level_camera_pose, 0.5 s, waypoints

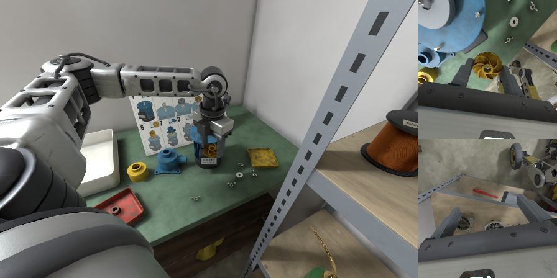R 338 472 -394, 0 100 0, -78 0 63, 110. L 10 349 385, 0 100 0, 71 0 -70, 54. Base. Head 39 39. Camera 518, 0 63 78, 100 0 0
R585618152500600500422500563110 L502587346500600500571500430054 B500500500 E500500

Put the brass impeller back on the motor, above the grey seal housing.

R584618151 L500572373500600500574500433044
